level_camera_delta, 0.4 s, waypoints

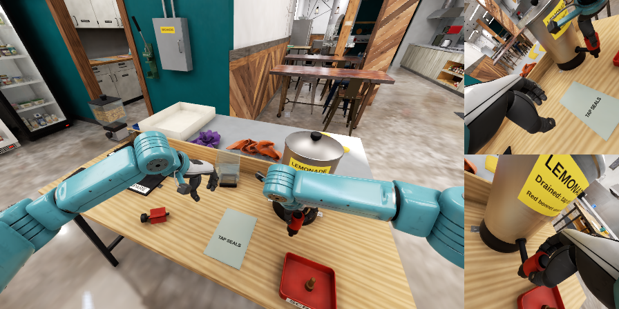R 197 474 331, -1 100 0, 94 1 33, 35, tips 14 21 124, 24 71 125, 5 71 125. L -85 402 372, -1 100 0, -61 0 -79, 40, tips 15 -19 124, 24 -74 125, 7 -74 125. Base. Camera 1411, 0 58 82, 100 0 0

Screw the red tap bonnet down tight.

R500500500499583499485t504520495i499489497m500491497 L500500500500500500501t500500500i500500500m500499500 B500500500
